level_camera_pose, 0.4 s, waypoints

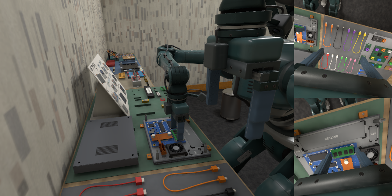R 92 365 577, 0 100 0, 14 0 -99, 71. L 132 141 274, 0 100 0, 15 0 -99, 110. Base. Camera 407, -2 37 93, 100 5 0
R523591394500600500514500401071 L533535319500600500515500401110 B500500500

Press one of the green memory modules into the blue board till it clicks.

R523591394500600500515500401048
